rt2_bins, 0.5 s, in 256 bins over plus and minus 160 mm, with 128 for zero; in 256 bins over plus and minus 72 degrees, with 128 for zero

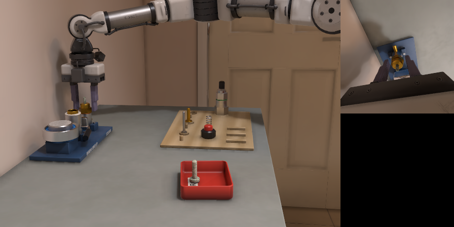R 901 -34 83, 1 1 -100, -100 4 -1, 44. Base. Camera 474 1038 360, 16 -95 -26, -99 -16 -2

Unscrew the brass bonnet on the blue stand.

0 128 128 128 128 128 105 154 128 128 128
